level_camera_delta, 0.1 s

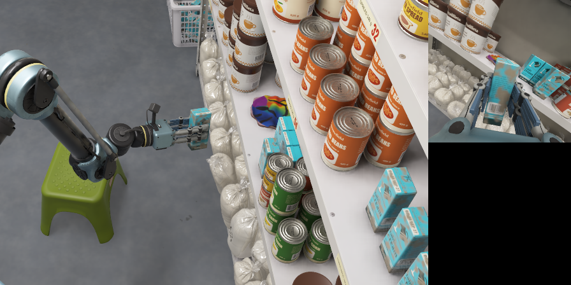R 55 1325 1144, 90 18 39, 43 -26 -86, 37. Camera 1943, 6 77 63, 100 -8 0

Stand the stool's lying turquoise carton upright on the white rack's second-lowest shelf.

R532479486514514494497
